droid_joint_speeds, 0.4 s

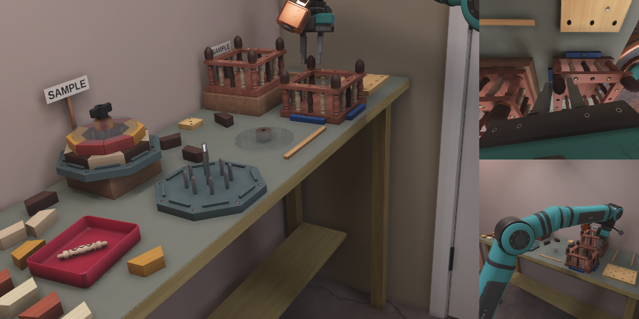R joints 8 24 68 11 96 -127, 865 -64 973, -11 21 -97, -87 -50 -1, 30. Camera -127 950 1324, 73 -55 -41, -63 -77 -9

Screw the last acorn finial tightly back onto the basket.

[-0.02, 0.02, -0.04, -0.06, 0.06, -0.28, 0.73]
